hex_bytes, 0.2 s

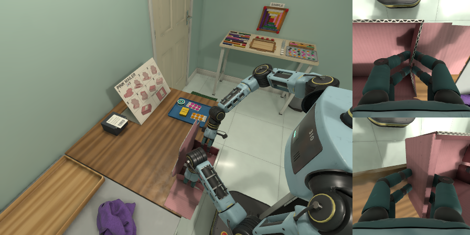R 177 843 559, -19 91 -38, -42 -42 -80, 4, tips 18 -5 127, 19 16 129, -19 16 129, -19 -5 128. L 80 833 362, -2 100 1, -46 0 -89, 0, tips 18 6 130, 19 -7 128, -19 -7 128, -19 7 129. Base. Camera 1636, 0 72 69, 100 0 0

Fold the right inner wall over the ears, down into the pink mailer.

800800800800800800FEC800800800800800800800800800800800800800800800800800800FFF800800800800800800800800800800800800800800800
